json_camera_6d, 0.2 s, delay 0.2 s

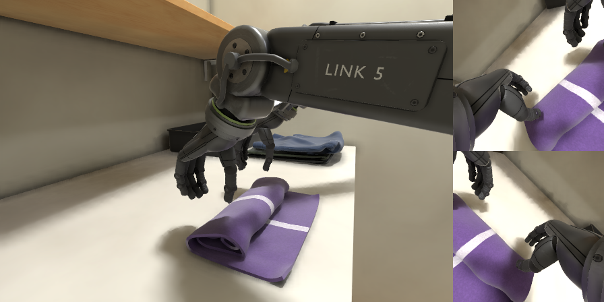R 56 29 509, 1 99 13, -94 -3 34, 39, tips 12 14 104, 17 65 106, 4 65 105, -11 66 102, -24 67 92. L -18 63 378, 9 96 27, 79 10 -61, 38, tips 12 -14 104, 17 -65 105, 4 -65 106, -10 -66 102, -23 -67 92. Base. Camera 220, -1 -97 -22
{"right": {"position": [0.056, 0.029, 0.509], "rotation": [-0.344, 0.125, -0.931, -0.939, -0.033, 0.342], "gripper": 0.039, "thumb": [0.012, 0.014, 0.104], "index": [0.017, 0.065, 0.106], "middle": [0.004, 0.065, 0.105], "ring": [-0.011, 0.066, 0.102], "little": [-0.024, 0.067, 0.092]}, "left": {"position": [-0.018, 0.063, 0.378], "rotation": [0.609, -0.268, 0.747, 0.788, 0.095, -0.608], "gripper": 0.038, "thumb": [0.012, -0.014, 0.104], "index": [0.017, -0.065, 0.105], "middle": [0.004, -0.065, 0.106], "ring": [-0.010, -0.066, 0.102], "little": [-0.023, -0.067, 0.092]}, "base": [0.000, 0.000, 0.000]}

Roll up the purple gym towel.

{"right": {"position": [0.055, 0.046, 0.512], "rotation": [-0.346, 0.129, -0.929, -0.927, 0.108, 0.360], "gripper": 0.037, "thumb": [0.012, 0.015, 0.104], "index": [0.017, 0.065, 0.106], "middle": [0.004, 0.065, 0.105], "ring": [-0.011, 0.065, 0.102], "little": [-0.024, 0.067, 0.092]}, "left": {"position": [-0.021, 0.079, 0.382], "rotation": [0.607, -0.269, 0.748, 0.769, -0.039, -0.639], "gripper": 0.037, "thumb": [0.012, -0.015, 0.105], "index": [0.017, -0.065, 0.105], "middle": [0.004, -0.064, 0.106], "ring": [-0.010, -0.065, 0.102], "little": [-0.023, -0.066, 0.092]}, "base": [0.000, 0.000, 0.000]}
